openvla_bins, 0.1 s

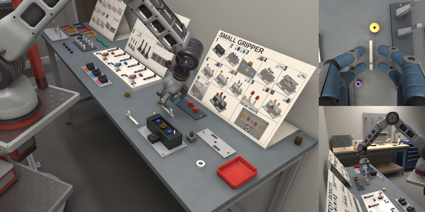R 40 -24 1015, -21 54 81, 86 -29 42, 22, tips 18 -19 147, 18 19 147, -18 19 147, -18 -19 146. Camera 619, 0 -83 -56

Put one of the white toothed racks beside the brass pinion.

128 128 128 128 128 128 45 128 128 128 128 128 128 128 128 128 128 128 128
